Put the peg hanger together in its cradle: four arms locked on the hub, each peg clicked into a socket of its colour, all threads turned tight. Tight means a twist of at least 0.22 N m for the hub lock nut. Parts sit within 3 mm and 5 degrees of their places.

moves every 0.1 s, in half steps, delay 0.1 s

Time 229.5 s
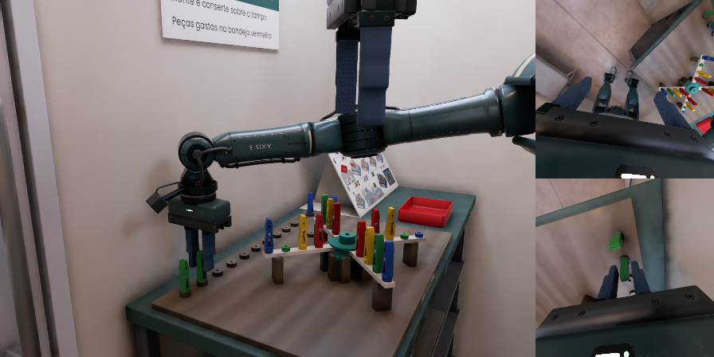C513 R472584430500600500415500553019e546523440 L523507346500600500501500600110e564450283

hold
hold
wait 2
R500484500
R500464500
R500434500
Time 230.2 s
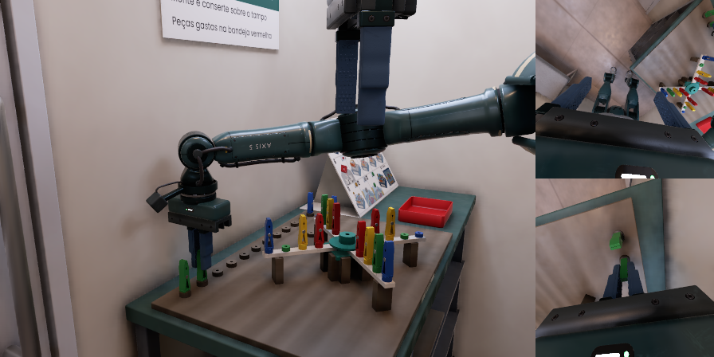C513 R472583430500600500415500553011e546523440 L523507346500600500501500600110e564450283

R504410500500502500500
R520400502500512500500
R544406503500524498500
R572428508498540498500
R593448511498552500500
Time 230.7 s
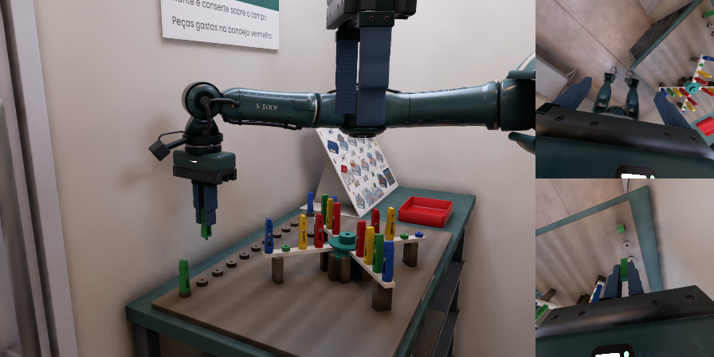C513 R477560430500600501420499560011e549514448 L523507346500600500501500600110e564450283

R603458512500558500500
R604464510500558498500
R600480509498558498500e563490562
R592502509498552498500e566494556
R560534505498534498500e546506536
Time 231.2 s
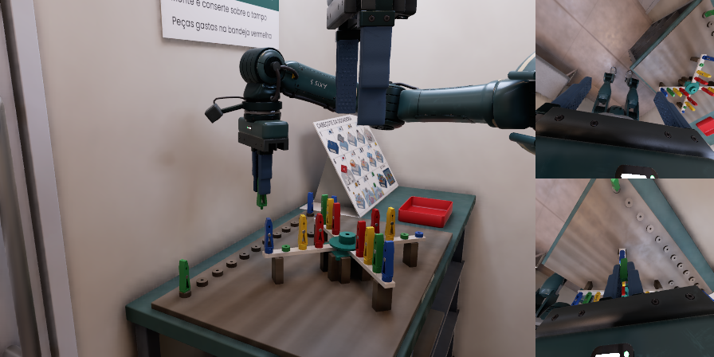C513 R504549433499600501461499592011e566513469 L523507346500600501501499600110e564450283

R528562503498516498500e526520517
R508566501
R500552500
R500534500
R500520500
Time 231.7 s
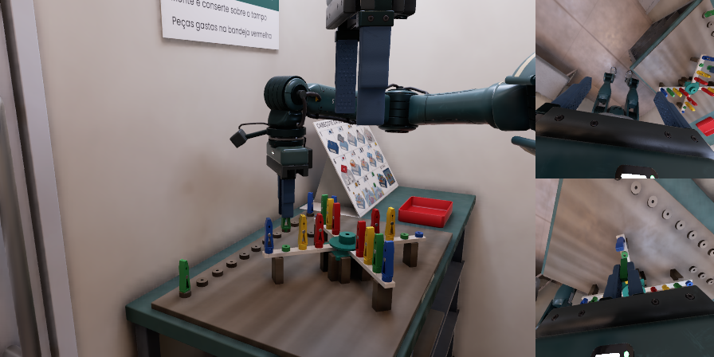C513 R512562434500600500476500597011e573517475 L523507346500600501501500600110e564450283

R498510500
R500504500
hold
hold
hold
R500508500
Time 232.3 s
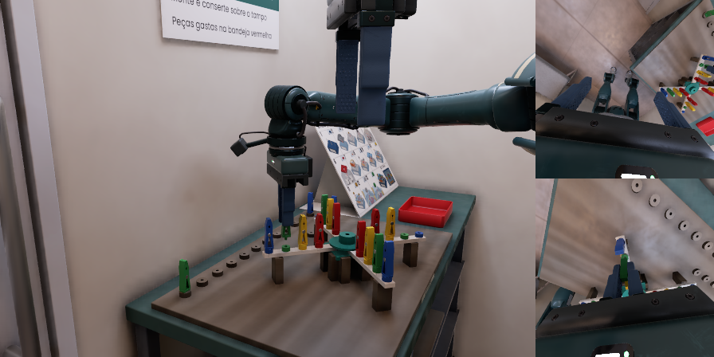C513 R512564434500600500476500597011e573518475 L523507346500600500501500600110e564450283

R500516500
R500514500
R500510500
R500508500
R500508500
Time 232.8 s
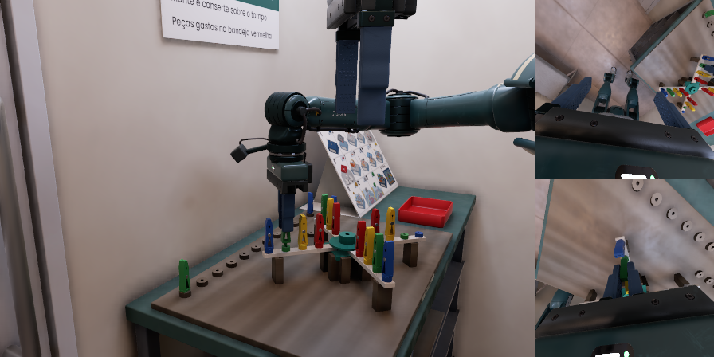C513 R512568434500600500476500597011e574518475 L523507346500600500501500600110e564450283

R500508500
R500512500
R500516500
R500522500
R500528500
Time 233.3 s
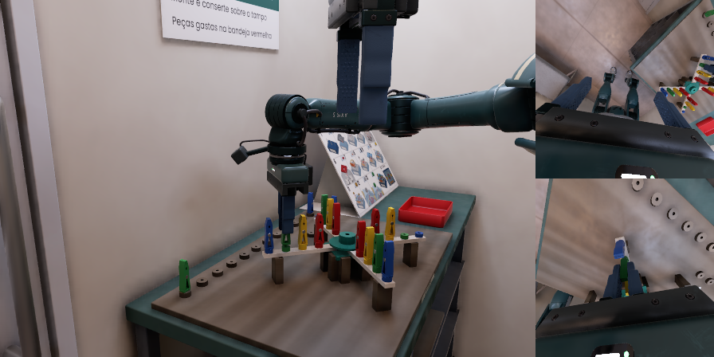C513 R512568434500600500476500597011e574519475 L523507346499600501501499600110e564450283

R500530500
R500530500
R500530502500500498500
hold
hold
R500512500
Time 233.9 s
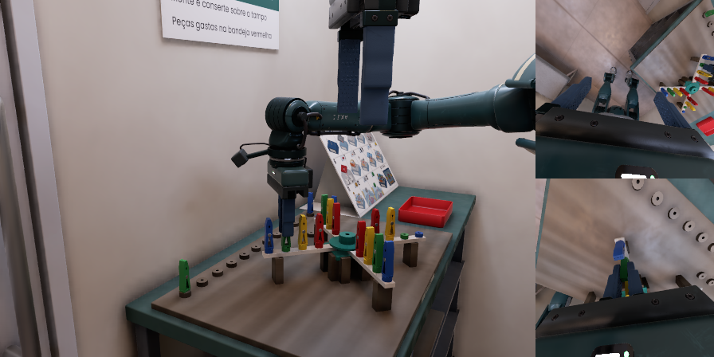C513 R512569434500600501476499597011e574519474 L524507346499600501501499600110e564450283

R500504500500500498517
R500502500
R500500500
hold
R498494500
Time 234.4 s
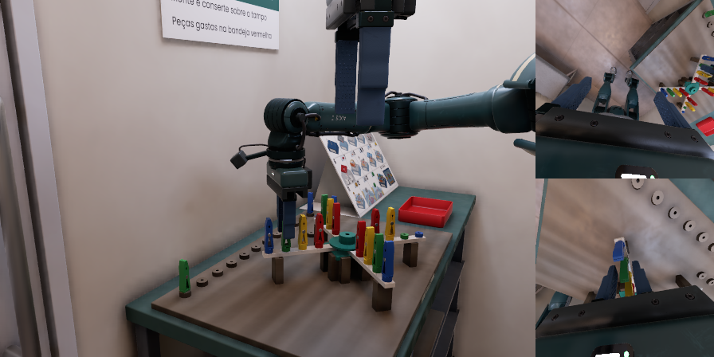C513 R512570434501600501477499597028e573519474 L523507346500600500501500600110e564450283

R498480500
R500460500
R502428504500498500500
R504406517500496500500
R512432556500488500500
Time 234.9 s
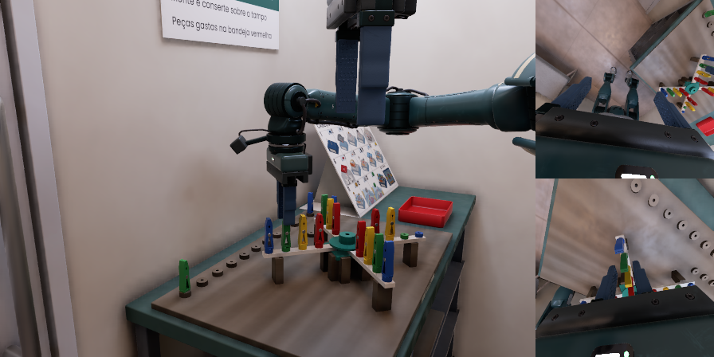C513 R512560434501600501476499597028e573516474 L523507346500600500501500600110e564450283

R521474595500478500500
R527508618500472500500
R528526620500472500500
R528532620500472500500
R526532620500472500500
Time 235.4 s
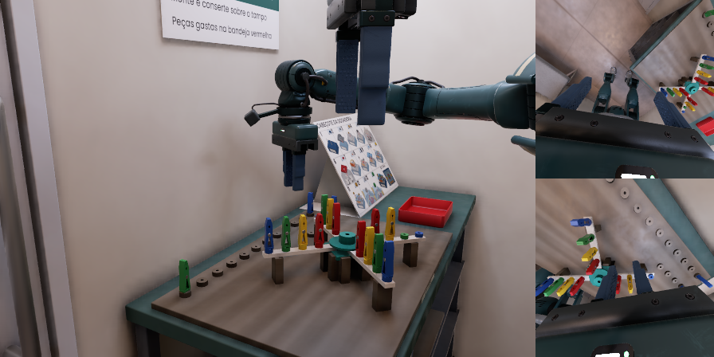C513 R518554459500600500458500591028e587513482 L523507346500600500501500600110e564450283

R526532620500472500500
R526532620500470500500
R526532620502470500500
R526532620502470500500
R527532618502472500500
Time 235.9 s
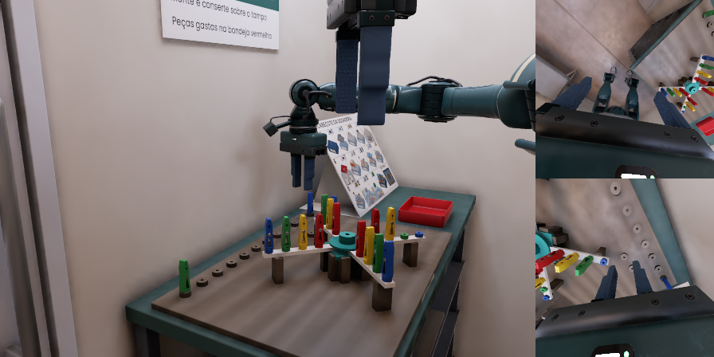C513 R525563492500600500435500576028e599512486 L523507346500600501501499600110e564450283

R527532618502472500500
R525530614500472500500
R522528605500474500500e469504492
R515522578502480500500
R508512549502486500500
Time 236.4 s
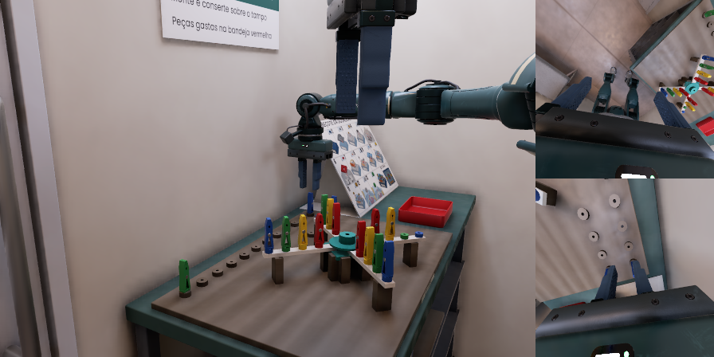C513 R533571523501600499418501557028e596513485 L523507346500600500501500600110e564450283

R503506523
hold
hold
hold
R500512500
